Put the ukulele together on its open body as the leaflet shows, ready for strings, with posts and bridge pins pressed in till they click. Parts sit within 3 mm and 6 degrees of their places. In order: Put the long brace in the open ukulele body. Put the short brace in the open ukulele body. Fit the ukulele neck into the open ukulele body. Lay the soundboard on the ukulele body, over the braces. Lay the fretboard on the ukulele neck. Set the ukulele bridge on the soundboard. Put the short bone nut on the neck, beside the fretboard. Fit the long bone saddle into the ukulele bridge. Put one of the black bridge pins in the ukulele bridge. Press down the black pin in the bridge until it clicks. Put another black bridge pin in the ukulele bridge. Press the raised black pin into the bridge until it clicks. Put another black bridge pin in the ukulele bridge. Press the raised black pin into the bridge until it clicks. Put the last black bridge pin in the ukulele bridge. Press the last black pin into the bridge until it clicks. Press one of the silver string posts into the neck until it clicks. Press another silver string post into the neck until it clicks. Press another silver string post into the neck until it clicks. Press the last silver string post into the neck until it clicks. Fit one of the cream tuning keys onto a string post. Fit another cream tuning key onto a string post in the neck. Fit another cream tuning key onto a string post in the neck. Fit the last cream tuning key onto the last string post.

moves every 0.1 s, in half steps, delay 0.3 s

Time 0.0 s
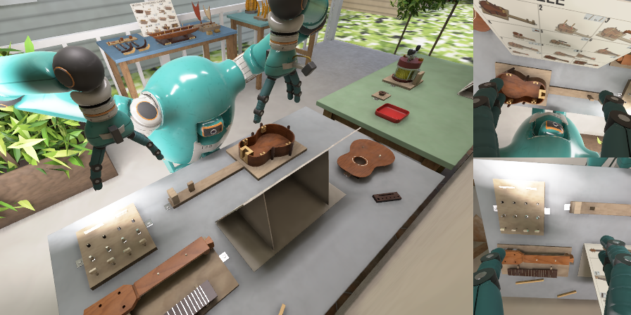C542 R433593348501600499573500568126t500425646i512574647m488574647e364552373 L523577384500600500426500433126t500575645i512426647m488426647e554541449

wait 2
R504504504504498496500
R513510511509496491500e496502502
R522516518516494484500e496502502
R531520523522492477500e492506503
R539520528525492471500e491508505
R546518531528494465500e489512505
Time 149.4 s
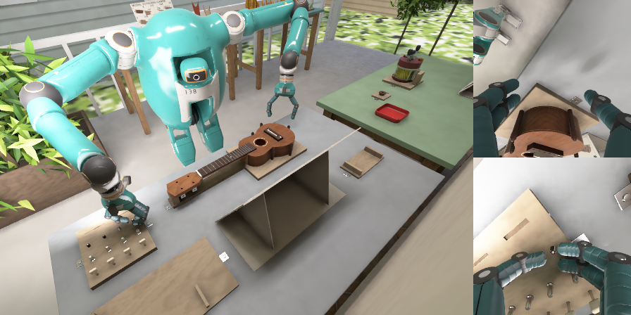C542 R413655349500600500600500504013t500484629i512515631m488514630e361574398 L547645480491596472595500468090t500554645i512447647m488447647e570555560

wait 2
R500500498
hold
R502500500
Rt500504500i500496500m500496500
Rt500505500i500495500m500495500
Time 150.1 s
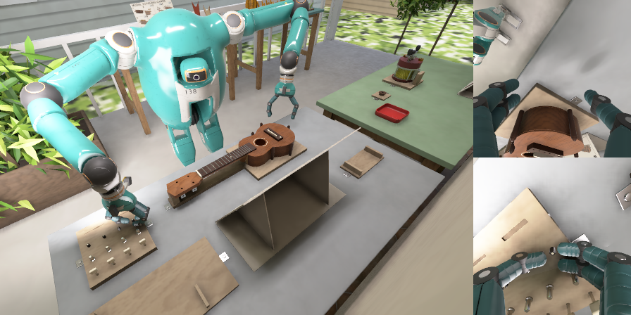C542 R413656349500600499600500503013t500484629i512515631m488514630e361575398 L547645480491596472595500468090t500554645i512447647m488447647e570555560

Rt500505500i500495500m500495500
Rt500504500i500495500m500495500
Rt500503500i500495500m500495500
Rt500503500i500495500m500495500
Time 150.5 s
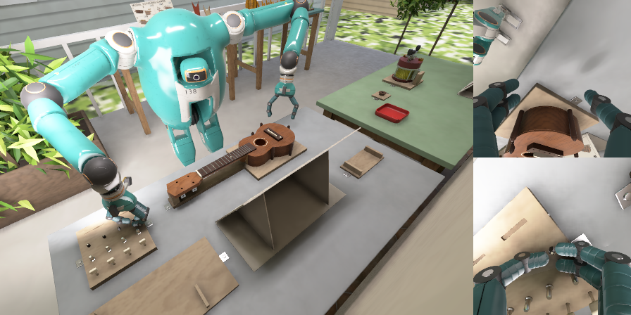C542 R413656349500600499600500503006t500488629i512511631m488511631e361575398 L547645480491596472595500468090t500554645i512447647m488447647e570555560

Rt500500499i500498498m500500499
Rt500502497i500497497m500500498
R500500500m500501499
R500492500t500504498i500496498m500498500
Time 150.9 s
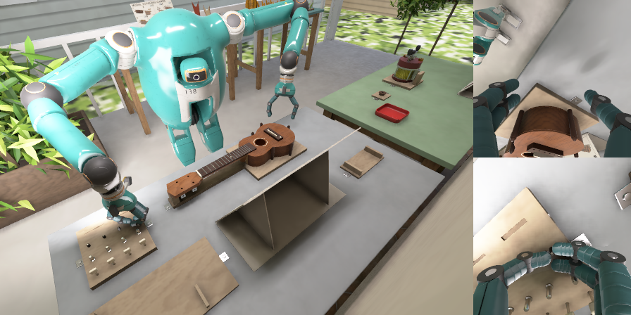C542 R413656349500600499600500503000t500490630i512508632m488505631e361575398 L547645480491596472595500468090t500554645i512447647m488447647e570555560

R500484500
R500484498t500503499
R500488500
R500494500
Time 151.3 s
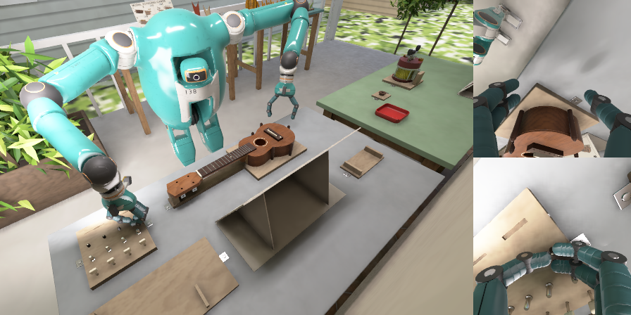C542 R413655349500600499600500504000t500490629i512509631m488505629e361574398 L547645480491596472595500468090t500554645i512447647m488447647e570555560

hold
hold
R509484507
R520468516500498500500
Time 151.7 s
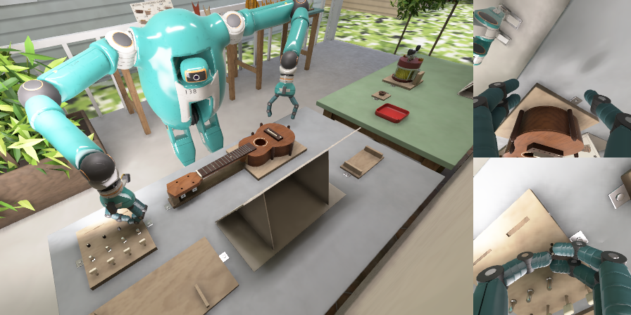C542 R413653349500600499600500503000t500491629i512509631m488504630e361573398 L547645480491596472595500468090t500554645i512447647m488447647e570555560

R542454531500490500500
R562450547500484500500e513476492
R577454560500482500500e523480489
R586460569502480500500e535490486
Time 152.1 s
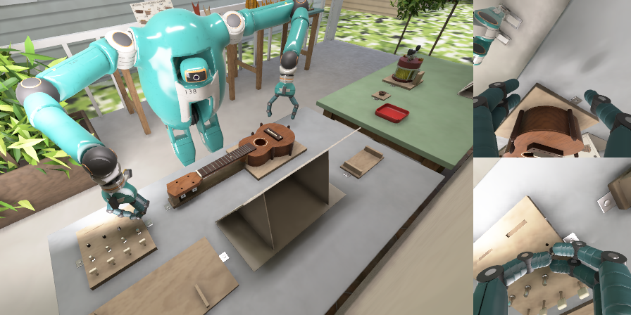C542 R416648351500600499600500505000t500490629i512509631m488504629e360572398 L547645480491596472595500468090t500554645i512447647m488447647e570555560

R593466572502480500500e545496485
R593472572502480500500
R593476572500480500500
R593478574500482500500i500494497
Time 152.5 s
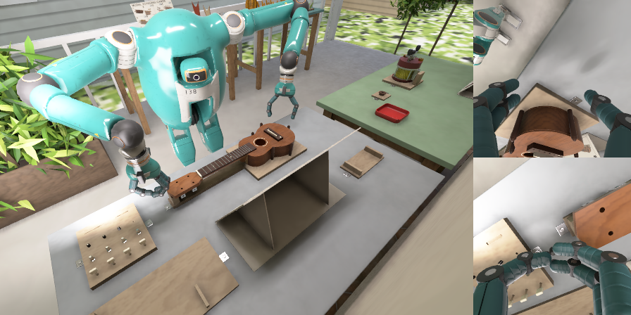C542 R434638365500600499598500520000t500491629i512509631m488504629e365568396 L547645480491596472595500468090t500554645i512447647m488447647e570555560

R595480574502482500500
R595482574502482500500
R593484574502484500500e590498494
R595484574500484500500
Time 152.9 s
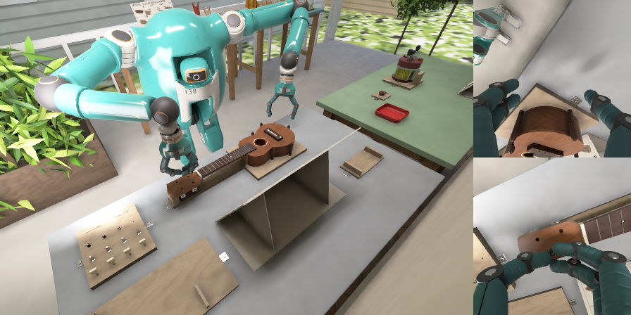C542 R454633381500600499594500533000t500490629i512509631m488504629e378568393 L547645480491596473595500468090t500554645i512447647m488447647e570555560

R595486574500484500500
R595488574500482500500
R595492574500482500500
R593494574500484498500
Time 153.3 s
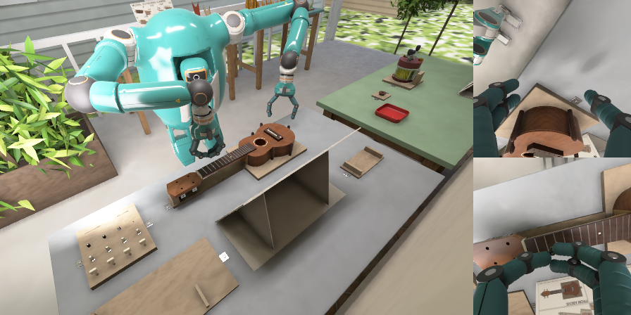C542 R475629398500600499589500545000t500490629i512509632m488504630e398569391 L547645480491596472595500468090t500554645i512447647m488447647e570555560

R593496576502482498500
R595496574502482500500e602494545
R595500574500480500500
R595504574500480498500
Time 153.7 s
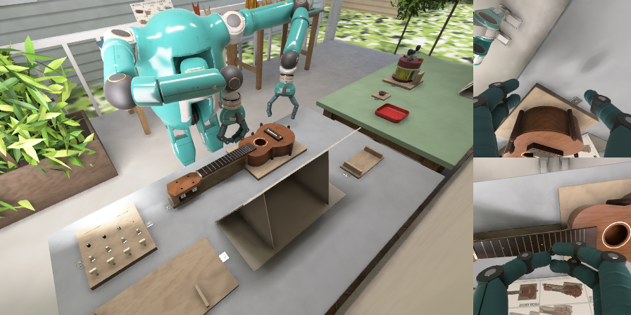C542 R496628414500600500582500557000t500490629i512509632m488504630e421570396 L547645480491596473595500468090t500554645i512447647m488447647e570555560

R593510574500480498500
R587516571500480498500
R571526558500482498500
R555532542500486498500
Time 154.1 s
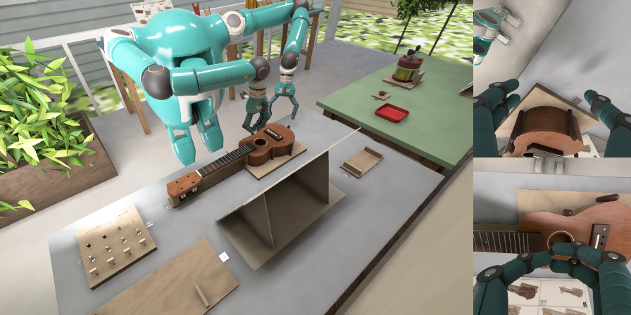C542 R517628431499600500573500568000t500490629i512509632m488504630e443570408 L547645480491596472595500468090t500554645i512447647m488447647e570555560

R535530524500492498500
R518524514500496498500
R507514505
hold
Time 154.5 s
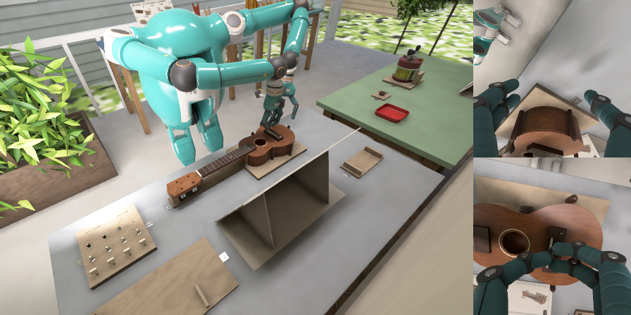C542 R531634442499600500564500577000t500490629i512509632m488504630e458572424 L547645480491596472595500468090t500554645i512447647m488447647e570555560

R500500500
hold
hold
R498504502
R498508502498498498500
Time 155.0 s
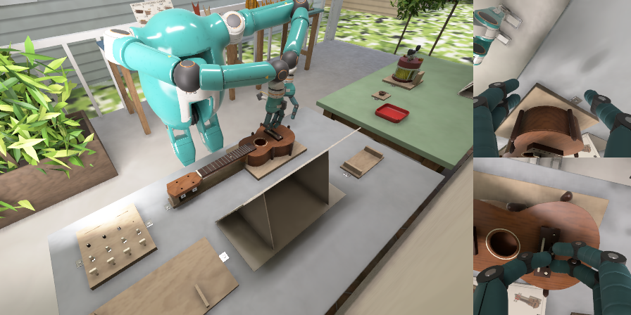C542 R533636443500600500563500577000t500490629i512509632m488504630e460574427 L547645480491596472595500468090t500554645i512447647m488447647e570555560

R498508502
R498506500
R500504500
Rt500503499i500497499
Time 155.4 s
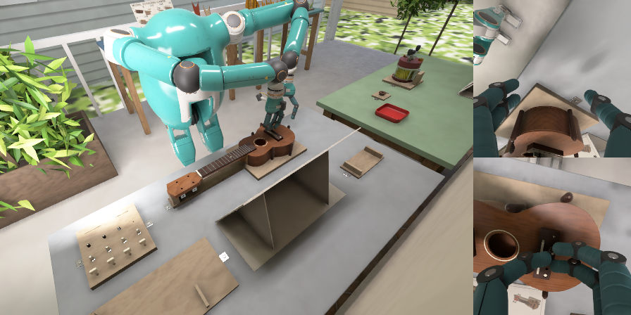C542 R533637444501600499563500578000t500490629i512509632m488504630e460574426 L547645480491596472595500468090t500554645i512447647m488447647e570555560

Ri500499500
Rm500499500
Ri500499500
Rt500501500
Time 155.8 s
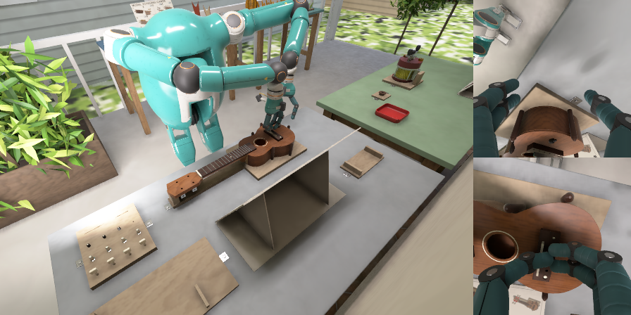C542 R533638444501600499563500578000t500493628i512504629m488504630e460575426 L547645480491596472595500468090t500554645i512447647m488447647e570555560

hold
Rt500502499
Rt500502499i500498499m500499499
Rt500501500i500499500m500499500
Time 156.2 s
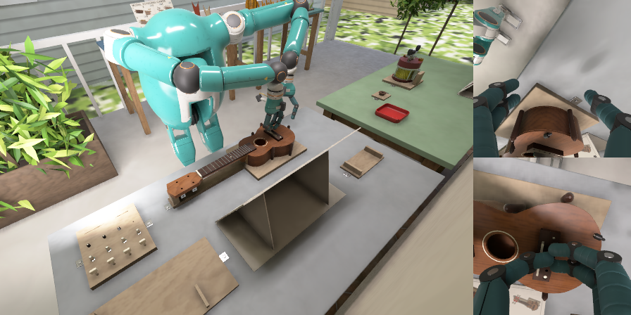C542 R533638444501600499563500578000t500493628i512504630m488504630e460575426 L547645480491596472595500468090t500554645i512447647m488447647e570555560

hold
hold
hold
hold
